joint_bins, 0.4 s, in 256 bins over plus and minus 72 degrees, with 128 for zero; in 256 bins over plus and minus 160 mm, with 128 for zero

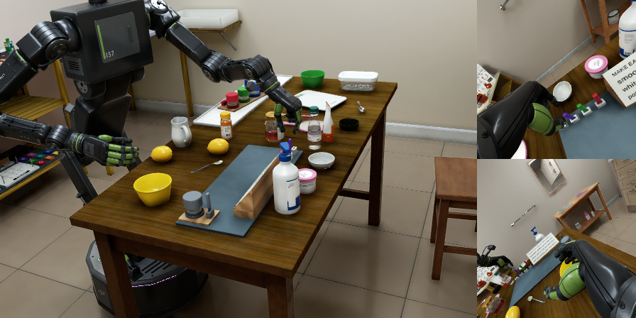R joints -34 52 -2 123 66 0 55, 381 -222 912, 41 88 -26, 91 -42 -1, 66, tips 15 6 124, 21 87 125, 4 87 125, -12 87 122, -27 88 110. L joints 50 10 -28 63 7 -76 36, 668 188 871, -1 0 -100, -96 -28 1, 14, tips 15 -26 124, 15 -68 126, 6 -43 74, -10 -40 66, -22 -39 60. Torso joints 440. Base. Camera 1545 -991 1514, -61 65 -45, 75 65 -9

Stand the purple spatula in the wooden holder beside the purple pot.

128 128 128 128 128 128 128 177 128 128 128 128 128 128 128 128 128 128 128 128 128 128 128 128 128 128 127 128 128 128 38 128 128 128 128 128 128 128 128 128 128 128 128 128 128 128 128 128 128 128
